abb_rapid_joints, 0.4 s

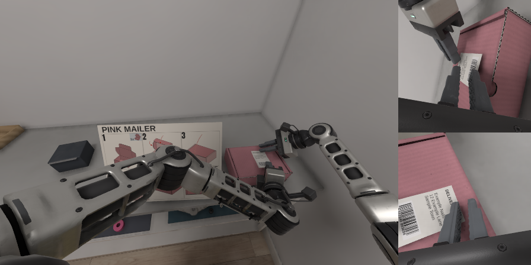R joints 39 31 -26 69 78 -76 -92, 561 -196 94, 23 66 -72, 95 2 32, 12. L joints 60 -18 -111 73 -6 -84 26, 449 -194 110, 93 -17 -34, -36 -11 -93, 14. Torso joints 464. Base. Head 10 42. Camera 122 15 544, 73 13 -67, 17 -98 0
T_ROB_R: MoveAbsJ [38.8,30.7,-25.8,68.5,78.4,-75.7,-91.5], vmax, fine, tool0;
T_ROB_R: g_MoveTo 11.9;
T_ROB_L: MoveAbsJ [60.2,-17.7,-110.7,73.4,-6.3,-83.9,25.9], vmax, fine, tool0;
T_ROB_L: g_MoveTo 14.1;
Set_torso [463.8];
Set_base [0.0,0.0,0.0];
Set_head [10.1,42.0];

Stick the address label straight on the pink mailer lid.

T_ROB_R: MoveAbsJ [38.7,30.5,-25.9,68.3,78.2,-75.5,-91.7], vmax, fine, tool0;
T_ROB_R: g_MoveTo 11.7;
T_ROB_L: MoveAbsJ [65.1,-15.2,-103.8,75.7,8.0,-78.4,11.7], vmax, fine, tool0;
T_ROB_L: g_MoveTo 6.0;
Set_base [0.1,0.0,0.0];
Set_head [9.9,41.9];
